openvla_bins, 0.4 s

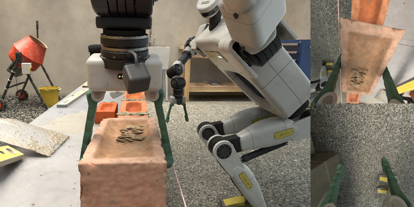R 146 111 1721, -1 98 22, 97 -4 24, 124. L -45 86 410, -2 93 36, -100 0 -7, 113. Camera 878, 1 -98 -22

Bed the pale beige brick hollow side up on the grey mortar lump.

128 128 128 128 128 128 255 128 134 129 128 128 128 213
